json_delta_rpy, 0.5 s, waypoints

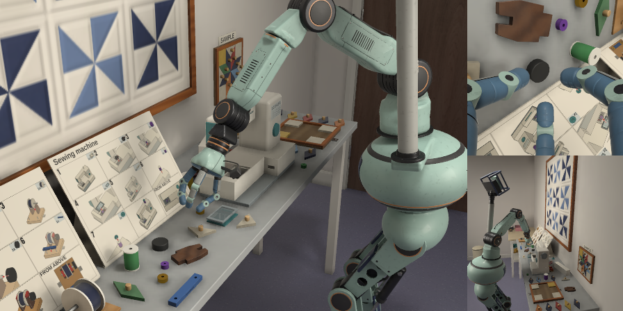R 377 569 121, 17 58 -80, 64 55 54, 35, tips 0 -25 147, 22 12 147, -22 13 147. Base. Camera -307 1695 817, 41 -82 -39, -89 -45 0

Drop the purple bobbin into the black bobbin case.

{"arm": {"position": {"x": -3.1, "y": 112.2, "z": -72.7}, "rotation": {"roll": 9.7, "pitch": 20.6, "yaw": -24.2}, "thumb": {"thumb_x": 0.0, "thumb_y": -0.1, "thumb_z": 0.0}, "index": {"index_x": 0.3, "index_y": 0.2, "index_z": 0.1}, "middle": {"middle_x": 0.3, "middle_y": 0.4, "middle_z": 0.1}}}
